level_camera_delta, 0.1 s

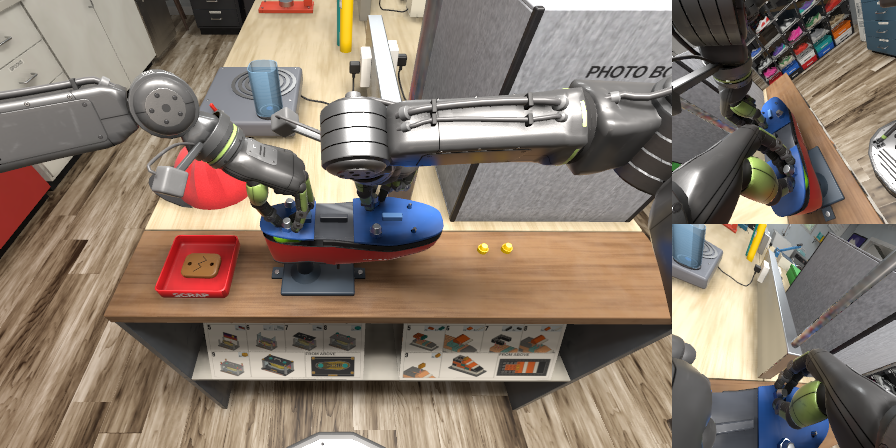R 60 383 373, 2 100 4, 49 -4 87, 11, tips 14 34 124, 24 60 125, 5 61 125, -10 43 56, -22 42 50. L -74 383 327, 5 100 0, -100 5 -9, 9, tips 13 -33 124, 26 -58 126, 7 -54 125, -10 -43 56, -22 -42 51. Base. Head 0 50. Camera 1388, 0 77 64, 100 0 0

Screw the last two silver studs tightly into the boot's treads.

R500500500500500500489t503510498i499495499m500495498r500500500l501499500 L498500498499499501491t501491498i497509497m499504498r500500500l500500500 B500500500
